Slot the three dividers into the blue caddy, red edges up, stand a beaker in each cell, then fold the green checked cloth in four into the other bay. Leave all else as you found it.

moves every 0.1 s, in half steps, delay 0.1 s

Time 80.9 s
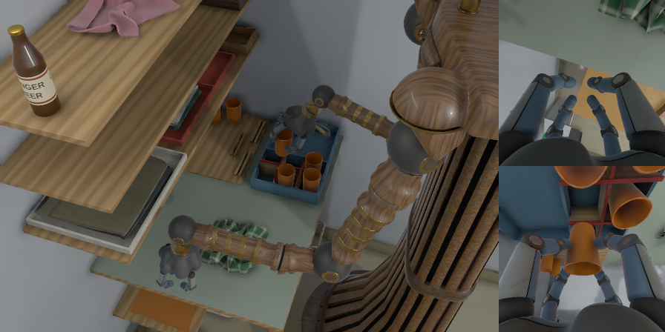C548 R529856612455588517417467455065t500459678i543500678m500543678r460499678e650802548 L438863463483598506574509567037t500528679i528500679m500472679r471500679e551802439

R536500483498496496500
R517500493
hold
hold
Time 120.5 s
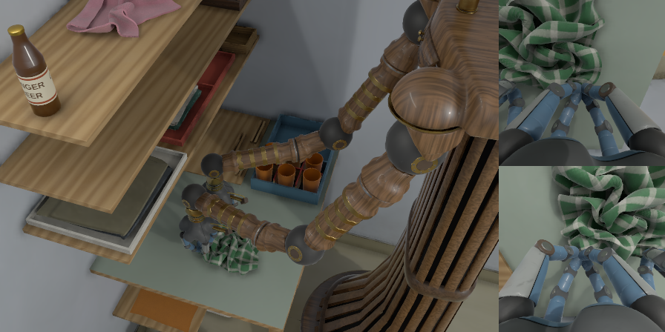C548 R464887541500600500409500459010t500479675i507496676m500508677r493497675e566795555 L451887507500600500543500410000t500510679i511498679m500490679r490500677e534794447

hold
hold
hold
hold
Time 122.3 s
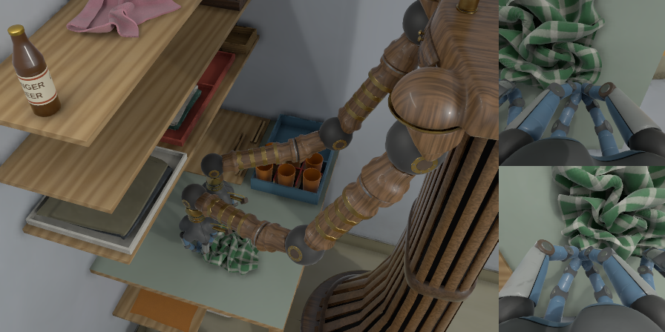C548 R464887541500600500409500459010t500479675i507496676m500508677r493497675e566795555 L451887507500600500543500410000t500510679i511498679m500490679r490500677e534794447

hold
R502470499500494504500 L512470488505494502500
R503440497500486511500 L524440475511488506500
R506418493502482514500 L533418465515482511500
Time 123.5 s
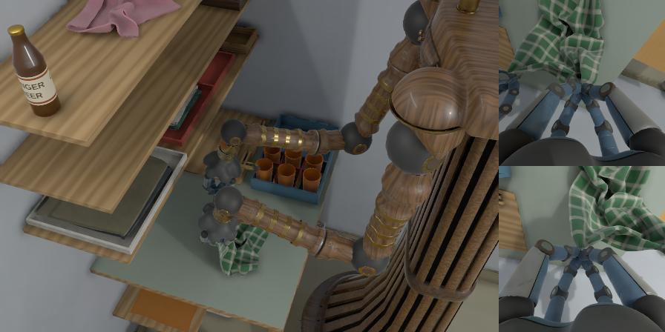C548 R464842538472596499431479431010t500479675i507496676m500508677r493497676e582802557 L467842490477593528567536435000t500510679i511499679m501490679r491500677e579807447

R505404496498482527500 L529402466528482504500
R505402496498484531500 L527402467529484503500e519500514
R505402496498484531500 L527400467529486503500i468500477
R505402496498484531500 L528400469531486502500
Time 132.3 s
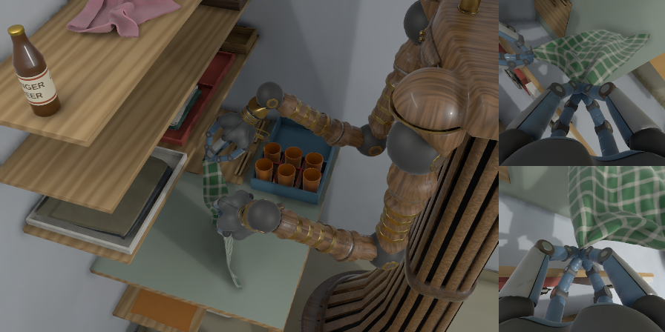C548 R464799535435574485465452419010t500479675i507496676m500508677r493497675e596805558 L478799477461572557576560475000t500510679i510500679m500490679r491500677e590807452

hold
hold
hold
hold
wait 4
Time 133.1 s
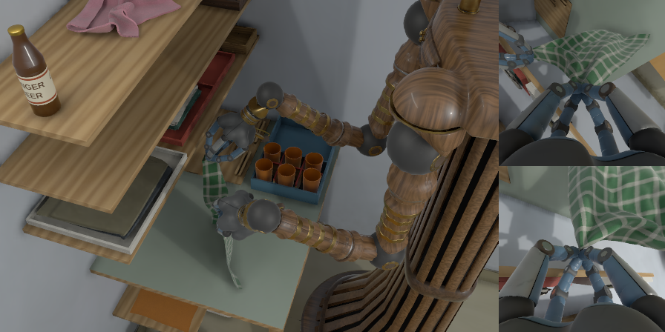C548 R464799535435574485465452419010t500479675i507496676m500508677r493497675e596805558 L478799477461572557576560475000t500510679i510500679m500490679r491500677e590807452

hold
hold
hold
hold
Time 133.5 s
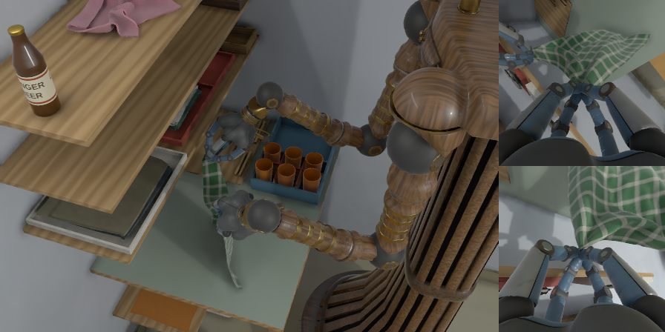C548 R464799535435574485465452419010t500479675i507496676m500508677r493497675e596805558 L478799477461572557576560475000t500510679i510500679m500490679r491500677e590807452

hold
hold
hold
hold
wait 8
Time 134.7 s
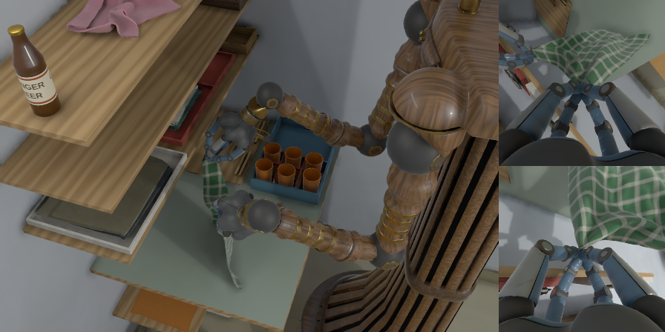C548 R464799535435574485465452419010t500479675i507496676m500508677r493497675e596805558 L478799477461572557576560475000t500510679i510500679m500490679r491500677e590807452

hold
hold
hold
hold
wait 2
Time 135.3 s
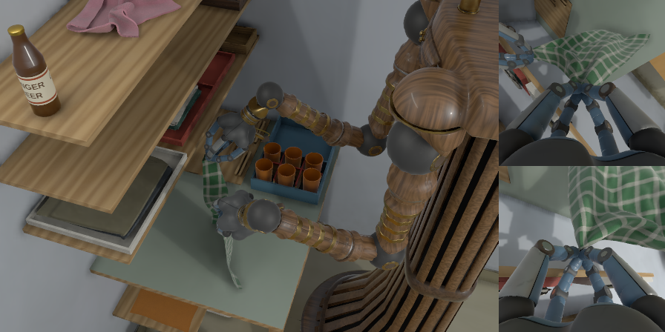C548 R464799535435574485465452419010t500479675i507496676m500508677r493497675e596805558 L478799477461572557576560475000t500510679i510500679m500490679r491500677e590807452

hold
hold
hold
hold
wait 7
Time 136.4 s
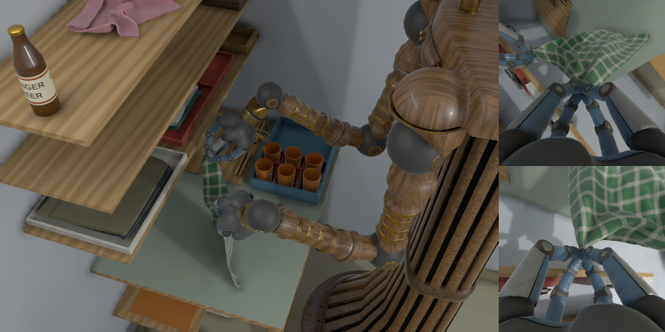C548 R464799535435574485465452419010t500479675i507496676m500508677r493497675e596805558 L478799477461572557576560475000t500510679i510500679m500490679r491500677e590807452

hold
hold
hold
hold
hold
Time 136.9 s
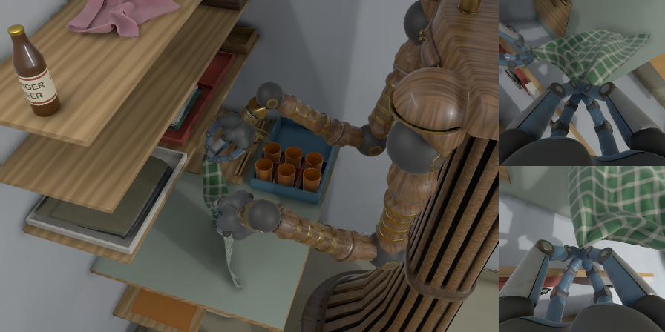C548 R464799535435574485465452419010t500479675i507496676m500508677r493497675e596805558 L478799477461572557576560475000t500510679i510500679m500490679r491500677e590807452

hold
hold
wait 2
L502498499
R504500505 L499498487501500502500
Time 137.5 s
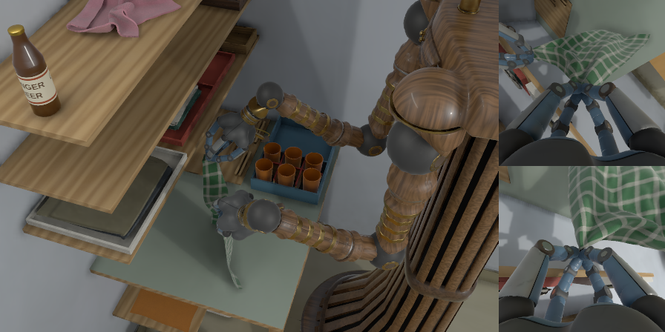C548 R464799535435574485465452419010t500479675i507496676m500508677r493497675e596805558 L478799477461572557576560475000t500510679i510500679m500490679r491500677e590807452

R506500510 L497500473
R508500510499500498500 L497500471
R508500508 L496500476
L498498486
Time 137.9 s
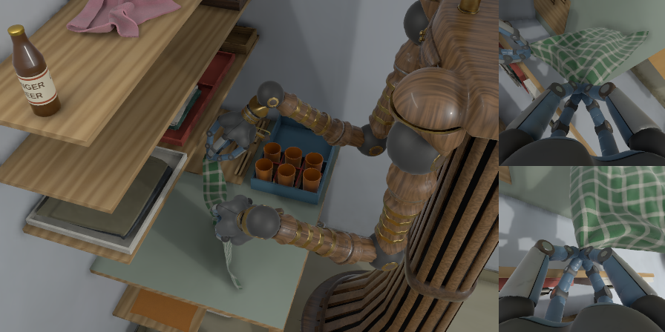C548 R464799536435574485465452419010t500479675i507496676m500508677r493497675e596805558 L477799473461572558576561476000t500510679i510500679m500490679r491500677e589807451

hold
hold
R503498503
hold
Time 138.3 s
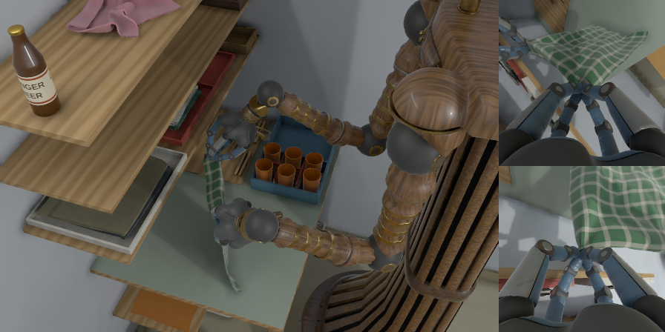C548 R465800537435575485464452420010t500479675i507496676m500508677r493497675e596805559 L476800471461572558576561476000t500510679i510500679m500490679r491500677e588807450

hold
hold
hold
hold
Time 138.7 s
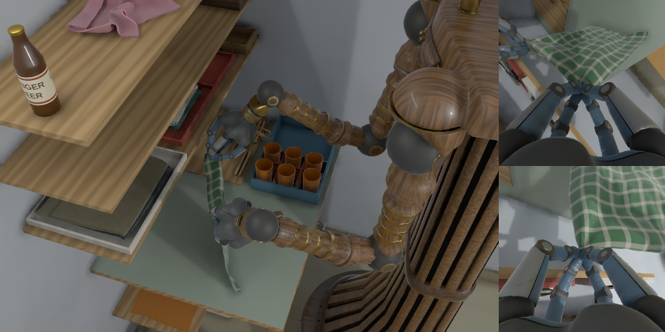C548 R465800537435575485464452420010t500479675i507496676m500508677r493497675e596805559 L476799471461572558576561476000t500510679i510500679m500490679r491500677e588807450

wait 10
Le498500486
hold
Le498500486
hold
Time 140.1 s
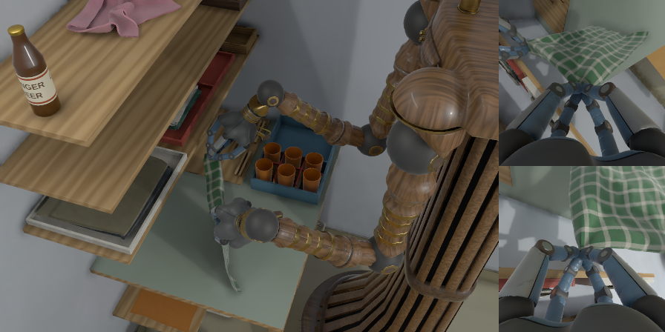C548 R465800537435575485464452420010t500479675i507496676m500508677r493497675e596805559 L476799471461572558575561475000t500510679i510500679m500490679r491500677e588807448

Le499500487
hold
hold
Le499500487
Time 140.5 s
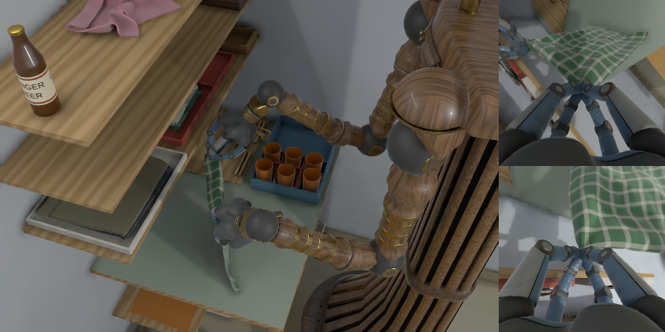C548 R465800537435575485464452420010t500479675i507496676m500508677r493497675e596805559 L476799471461572558576561476000t500510679i510500679m500490679r491500677e588807446

hold
hold
Le497500488
hold
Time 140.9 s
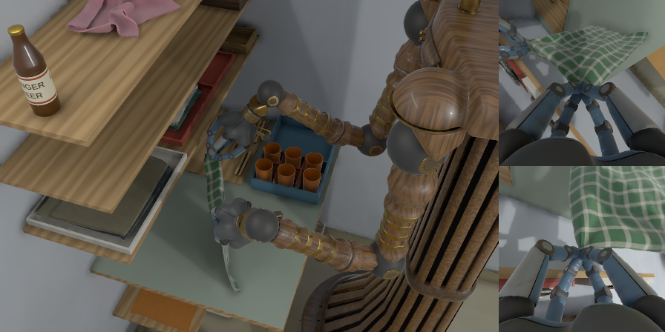C548 R465800537435575485464452420010t500479675i507496676m500508677r493497675e596805559 L476800471461572557576561476000t500510679i510500679m500490679r491500677e589807445

hold
L502500499500500500500e499500487
Le500500485
hold
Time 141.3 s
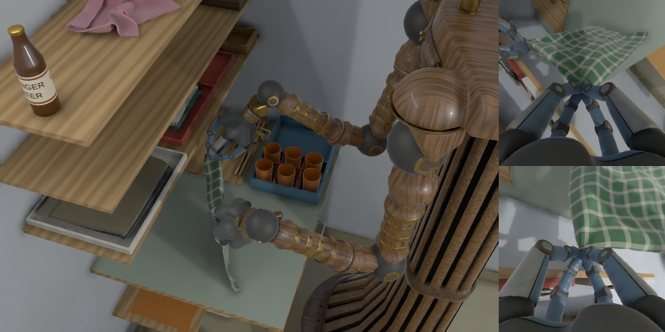C548 R465800537435575485464452420010t500479675i507496676m500508677r493497675e596805559 L476800470461572558576561476000t500510679i510500679m500490679r491500677e589807442

Le498500490
hold
Le498500490
hold
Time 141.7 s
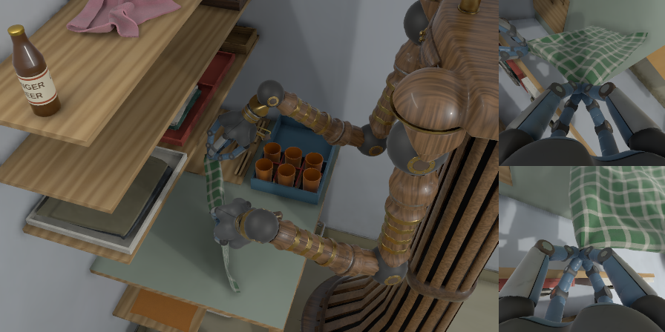C548 R465800537435575485464452420010t500479675i507496676m500508677r493497675e596805559 L476800471461572558576561475000t500510679i510500679m500490679r491500677e589807440

Le500500489
hold
Le500500489
hold
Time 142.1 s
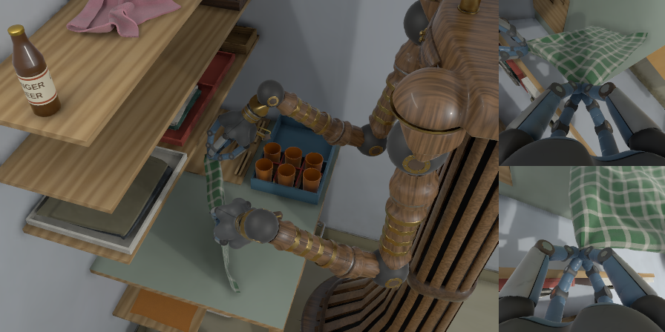C548 R465800537435575485464452420010t500479675i507496676m500508677r493497675e596805559 L476800471461572558576561475000t500510679i510500679m500490679r491500677e590807438

Le499498487
hold
Le499500487
hold
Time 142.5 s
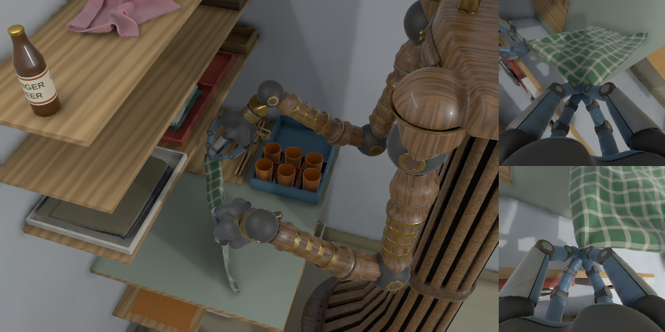C548 R465800537435575485464452420010t500479675i507496676m500508677r493497675e596805559 L476800471461572558576561475000t500510679i510500679m500490679r491500677e590807435

Le498500486
hold
Le500498485
Le500498480
